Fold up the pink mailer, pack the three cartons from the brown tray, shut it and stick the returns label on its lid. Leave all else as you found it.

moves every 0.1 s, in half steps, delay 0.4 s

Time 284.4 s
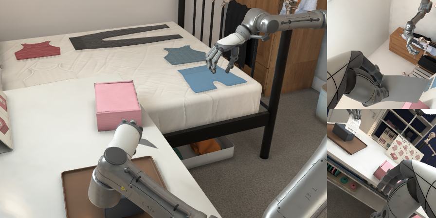C530 R558650585481598492410479463050t513518634i525584636m506583635r489585631e679605604 L481649468489548587463579451000t518454633i524441634m507443635r489445631e546647368

Lt497489496 B532430549
Lt497489496 B532430548
Lt497489496 B531431547
Lt497489496 B531432547
Lt497489496 B531434546
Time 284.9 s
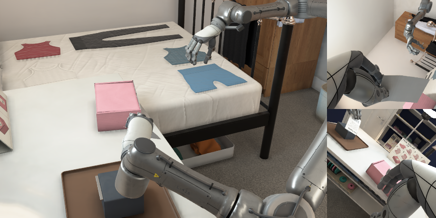C530 R539650605482598489418479447050t513518634i525584636m506583635r489585631e655605646 L484649477473548583472579445000t518454633i524441634m507443635r489445631e567647390

Lt497489496 B530435545
Lt497489496 B529436544
Lt497489496 B528438543
Lt497489496 B527440542
Lt497489496 B526441540
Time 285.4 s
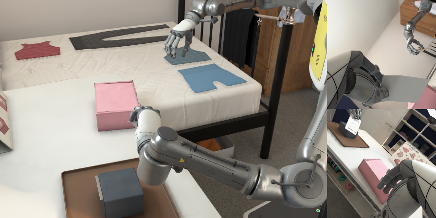C530 R518650622484598486428479433050t513518634i525584636m506583635r489585631e625605683 L486649486459548577482579441000t518454633i524441634m507443635r489445631e583647415

Lt497489496 B525443539
Lt497489496 B524446537
Lt497489496 B523449536
Lt497489496 B522451534
Lt497489496i499507497 B521453532
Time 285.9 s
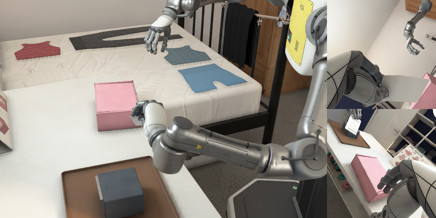C530 R497650633487598484440479423050t513518634i525584636m506583635r489585631e592605710 L487649494447548570492579439000t518454633i524441634m507443635r489445631e594647440

Lt497489496 B519456530
Lt496489496 B518459529
Lt496489496 B517462526
Lt496489496 B515465524
Lt496489496 B513468522
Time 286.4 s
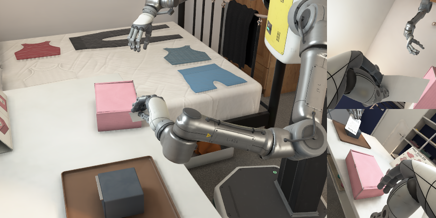C530 R478650640489598482450479416050t513518634i525584636m506583635r489585631e563605729 L486649501439548563500579439000t518454633i524441634m507443635r489445631e599647461

Lt496489496 B512471520
Lt496489496 B511475517
Lt496489496 B509478515
Lt496489496 B508482512
Lt496489496 B506485510
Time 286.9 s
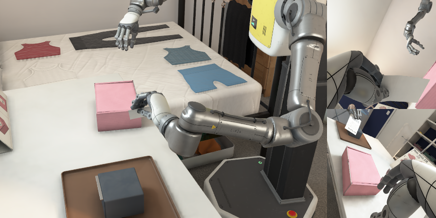C530 R465650643491598481458479412050t513518634i525584636m506583635r489585631e539605740 L485649506433548557505579439000t518454634i524441634m507443635r489445631e602647477

Lt496490496 B504489507
Lt496490496 B503493505
Lt496490496 B502496503
Lt496489496
Lt496489496
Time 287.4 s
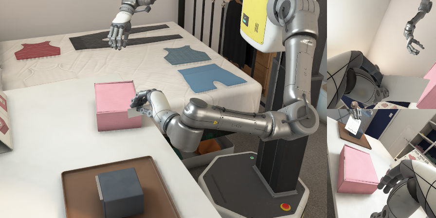C530 R457650645492598481462479410050t513518634i525584636m506583635r489585631e526605745 L485649508431548553508579439000t518454634i524441634m507443635r489445631e602647485

Lt496489496
Lt496489496
Lt496489496
Lt496489496
Lt496489496
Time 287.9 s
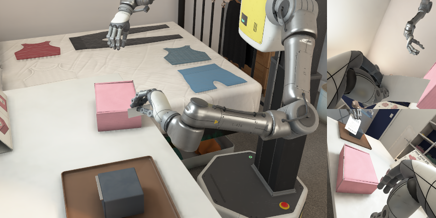C530 R457650645492598481463479409050t513518634i525584636m506583635r489585631e524605746 L485649508430548553509579439000t518454633i524441634m507443635r489445631e603647487

Lt496489496
Lt496489496
Rt500501500i500499500 Lt496489496
R489502491502500493500t501504500i500496500m500496500r500496500 L500494506494494495500t496489496
R471508475507498483500t501506500i500494500m500495500r500495500 L497488518486484488500t496489496
R459512465512494477500t501508500i500492500m500492500r500492500 L495482525480478483500t496489496
R458514459516492476500t502509500m500495500r500491500 L496482528478476482500t496489496
R461512456516490478500t502510500i500493500m500493500r500489500 L497482530479474481500t496489496
R467514454517488482500t502509500i500494500m500495500r500495500 L496482533480472483500t496489496
R475512455519488488500t501504500i500494500m500495500r500495500 L493486532483472485500t496489496
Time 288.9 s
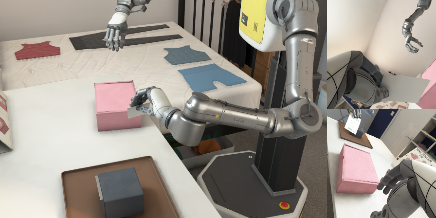C530 R454651642498599483463483409043t514521634i525580636m506580635r489581631e519605742 L484648509430554547515575436000t518454634i524441634m507443635r489446631e605645485

R485510459519490494500t500503500i500494500m500495500r500496500 L497488530488478489500t496489496e489392459
R490508461518490497500m500495500 L501488529491484492500t496489496e486450483
R493510458519486500500t500505499i500497499m500499500 L501488535491484492500t496489496e486524509
R495514445522482504500t500501500i500499500m500499500 L496488539491478492500t496489496e481586533
R495516439525480507500m500499500 L491490538491474490500t496489496e469608548
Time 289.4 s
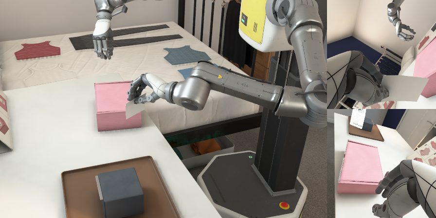C530 R445655631518598499471504405020t516534634i525570636m506571635r489570631e503605719 L482646516434572519543558431000t518454634i524441634m507443635r489446631e611622472

R498514442523480507500 L490492541491470490500t496489496e453604557
R501510458517484507500 L487492546491468490500t496489496e440590561
R503502482510492505500 L487492552493468492500t496489496
R502500499 L486492557494468494500t496489496
L486494557494468494500t496489496i499506498
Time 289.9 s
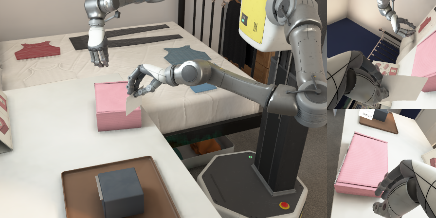C530 R442659619517596521484523404014t516536634i525565636m506567635r489566631e495603697 L480644524439579501560547436000t518454634i524441634m507443635r489446631e606628475

R503498501498500501500 L484496557494468495500t496489496
R503498501 L484498557497470497500t496489496
L484498557497470499500t496490496
L485500559497470503500t496489495i499507497
L486504561496472508500t496489495
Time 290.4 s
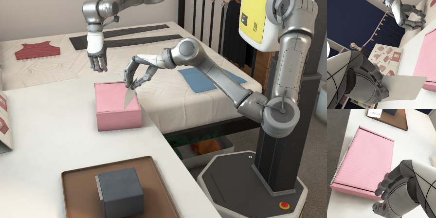C530 R442661613512595530490531406014t516536634i525565636m506566635r489566631e493601689 L477643535448583480580539455000t518454634i524441634m507443635r489446631e590647491

L487508565495472512500t496489496
L485512566495474518500t496489496i499506498
L484516568495474523500t496489496e475528579
L486518567493476525500t496489496
L486520567490478528500t496489496
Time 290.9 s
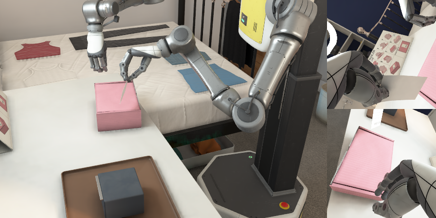C530 R442661613512595529490531405014t516536634i525565636m506566635r489566631e493601689 L473643549455582465589540478000t518454633i525441634m507443635r489446631e573658512

L487522565488482529500t496489496
L488522561486484529500t496489496e485508553
L487522559484484528500t496489496e480502548
L486524557482484529500t496489496e478498549
L486524557482486529500t496489496e474494552
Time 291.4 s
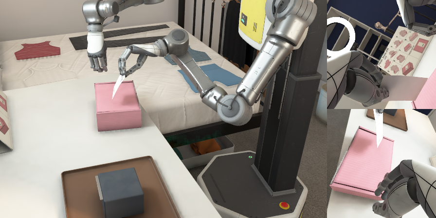C530 R442661614512595529490531405014t516536634i525565636m506566635r489566631e493602689 L468646566449570450582558496000t518454633i525441634m507443635r489446631e567665533

L486524557479488527500t496489496
L491518545481490521500t496489496
L496506522491496511500t496489496
L501500504499500503500t496489496
Lt496489496
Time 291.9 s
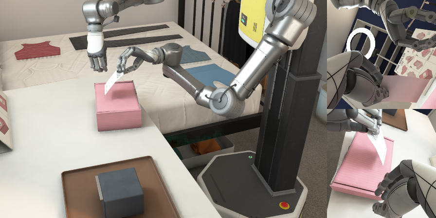C530 R442661614512595529490531405014t516536634i525565636m506566635r489566631e493602689 L464652582442546433564577497000t518454633i525441634m507443635r489446631e562666547

Lt496489496
Lt496489496
Lt496489496
Lt496489496
L503498497t496489496
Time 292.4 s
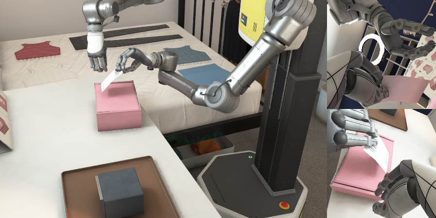C530 R442661614512595529490531405014t516536634i525565636m506566635r489566631e493602689 L462654587441534427556583493000t518454634i525441634m507443635r489446631e559665553

Lt496489496
Lt496489496
Lt496489496
L502500499t496489496
R509500481 L502514499503500501500t496489496
R513502460 L504530499t496489496
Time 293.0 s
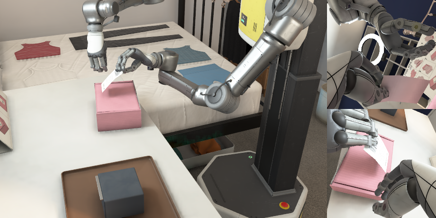C530 R442661614512595529490531405014t516536634i525565636m506566635r489566631e493602689 L462654587441534427556582493000t518454634i525441634m507443635r489446631e559665553

R515506449 L504532499t496489496
R517508448 L504524499502500499500t496489496
R519510452 L504520499503500495500t496489496
R519512454 L506520500503500489500t496489496
R520514456 L511522501503500484500t496489496
R520514456e501504462 L513522502504500480500t496489496
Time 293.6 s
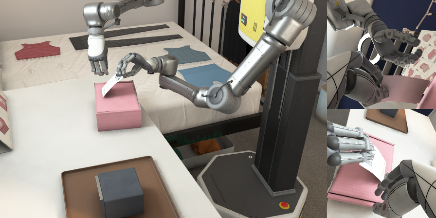C530 R444662606512595529490531405014t516536634i525565636m506566635r489566631e492602684 L462660587441535427556583494000t518454634i525441634m507443635r489446631e561666554

R522516455 L511524503504500478500t496489496i499507497
R522520457 L511524501504500478500t496489496
R519522467 L508520500503500484500t496489496
R514522483 L506512500503500491500t496489496
R510524493 L503504501501500496500t496489496
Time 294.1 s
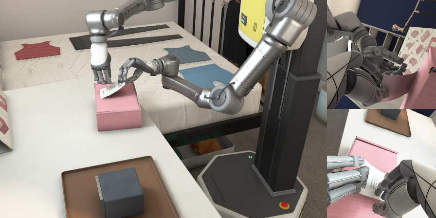C530 R448666594512595530490531405014t516536634i525565636m506566635r489566631e493605675 L464666588446545428566575497000t518454634i525441634m507443635r489446631e564668555

R508526500 Lt496489496
R504516501 Lt496489496
Lt496489496i499506498
Ri501504501 Lt496489496
Ri501505501 Lt496488496
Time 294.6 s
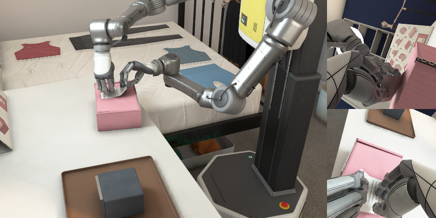C530 R452673587512595529490531405013t516536634i525564635m506566635r489566631e494608670 L465671588451551429574567498000t518454634i525441634m507443635r489446631e566670557

Ri501506501m501502501 Lt497491496i499505498m499505498
L500492500t499496499i500502499m500502499
Ri501507502 L496488501t500500499i500500499m500501500
L496486501t500501500i500499500m500499500r500499500
Ri500508503m500503502 L499486503t500499499m500500499
